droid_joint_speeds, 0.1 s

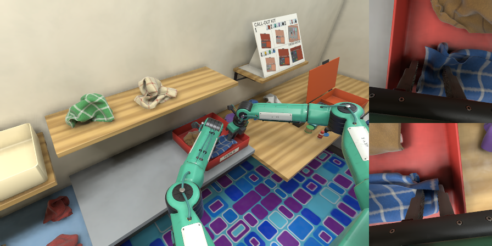R joints 102 52 -115 82 -87 64 -151, 711 -407 864, 24 1 -97, 1 -100 -1, 22. L joints 84 -19 -86 38 71 -81 59, 711 -206 861, 24 -1 -97, 1 -100 1, 44. Torso joints 547. Base. Camera 183 281 1605, 64 -46 -61, -58 -81 -1

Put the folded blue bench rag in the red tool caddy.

[0.02, 0.01, 0.00, 0.02, 0.00, 0.02, 0.01, 0.80, 0.00, 0.00, 0.00, 0.01, 0.00, 0.00, 0.00, 0.61, 0.000, 0.000, 0.000, 0.00]
